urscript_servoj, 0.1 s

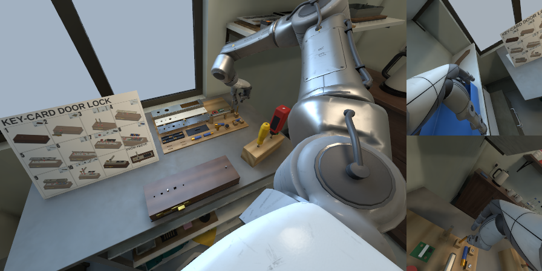R joints 96 80 -124 78 -101 80 -56, 545 -634 114, -2 -8 -100, -30 -95 8, 5, tips 16 35 134, 17 66 135, 7 47 80, -11 43 72. L joints -16 86 59 129 95 -95 32, 405 513 387, 0 0 -100, -100 0 0, 104, tips 9 10 133, 25 -112 135, 7 -113 135, -11 -113 131. Torso joints 641. Base. Head -39 46. Camera 116 -50 581, 54 -44 -72, -63 -78 0
servoj([1.6813, 1.4023, -2.1633, 1.3628, -1.7558, 1.4004, -0.9768]) # right
rq_move(242) # right
set_thumb([0.016, 0.035, 0.134]) # right
set_index([0.017, 0.066, 0.135]) # right
set_middle([0.007, 0.047, 0.080]) # right
set_ring([-0.011, 0.043, 0.072]) # right
servoj([-0.2770, 1.5003, 1.0253, 2.2429, 1.6558, -1.6537, 0.5632]) # left
rq_move(0) # left
set_thumb([0.009, 0.010, 0.133]) # left
set_index([0.025, -0.112, 0.135]) # left
set_middle([0.007, -0.113, 0.135]) # left
set_ring([-0.011, -0.113, 0.131]) # left
set_torso([0.641])
set_base([0.000, 0.000, 0.0000])
set_head([-0.6784, 0.7996])

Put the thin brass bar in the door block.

servoj([1.6694, 1.3961, -2.1626, 1.3577, -1.7538, 1.3943, -0.9692]) # right
rq_move(243) # right
set_index([0.016, 0.067, 0.136]) # right
set_base([0.000, 0.000, -0.0002])
